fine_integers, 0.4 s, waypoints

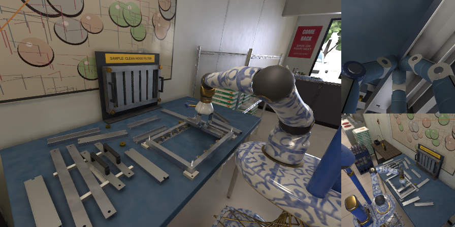R 427 95 923, 5 -8 -100, 2 -100 8, 0, tips 0 -8 146, 5 5 146, -5 5 146. Base. Camera 67 774 1301, 60 -70 -39, -74 -67 7
42677,9471,92331,30573,277,819,0,0,-842,14641,548,453,14592,-530,458,14588,0,0,0

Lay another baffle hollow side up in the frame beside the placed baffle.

42549,9545,92180,30628,210,695,1164,0,924,13592,-1375,-764,13085,1460,-845,13075,2,-4,0
